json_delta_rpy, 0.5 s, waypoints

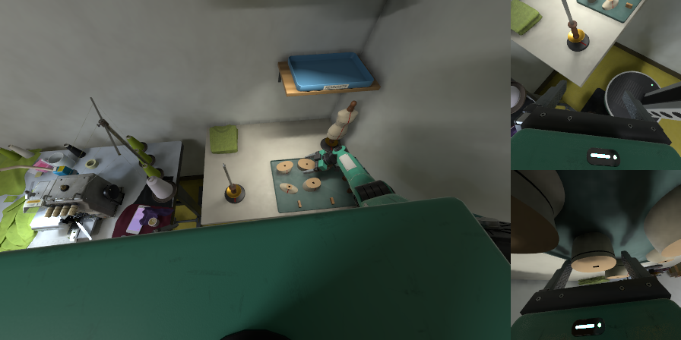R 616 -382 33, 25 63 -73, -93 36 0, 95. L 248 254 206, 39 -54 -74, -89 -42 -16, 110. Base. Camera 119 -25 915, 49 -5 -87, -12 -99 -1

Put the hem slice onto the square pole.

{"right": {"position": {"x": 0.6, "y": -0.9, "z": -0.4}, "rotation": {"roll": 0.1, "pitch": 0.0, "yaw": 0.0}, "grip": 0.50}, "left": {"position": {"x": -0.5, "y": -0.3, "z": 0.1}}}
